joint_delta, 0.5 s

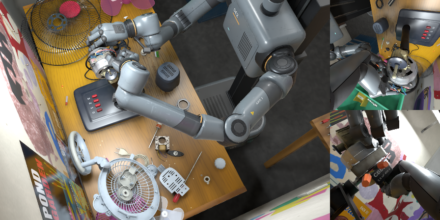R joints 33 12 -24 110 -27 -55 30, 677 -88 394, 84 -8 -54, 54 18 82, 0, tips 15 43 123, 24 48 124, 6 48 121, -14 43 56. L joints 81 51 -53 70 -53 77 5, 623 -5 439, 50 -82 -27, 68 19 71, 0, tips 18 -36 108, 24 -53 108, 6 -44 65, -13 -41 58. Torso joints 594. Base. Camera 675 587 1384, -16 -35 -93, -94 33 4

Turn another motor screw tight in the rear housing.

R500500498503500498498501t505526488i498476487m500492495r500499500 L554409463308612648656505t500505500i501492500m500500504r500501504 B500500500
